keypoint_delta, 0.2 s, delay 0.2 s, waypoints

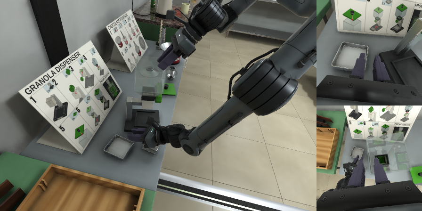R 48 302 570, -58 81 -1, -6 -3 100, 26. L -41 604 483, -81 48 34, 39 0 92, 24. Base. Camera 667, 7 66 75, 99 -11 0

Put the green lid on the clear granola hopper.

R551501550498498500498498500 L499499501501503498502503498 B500500500
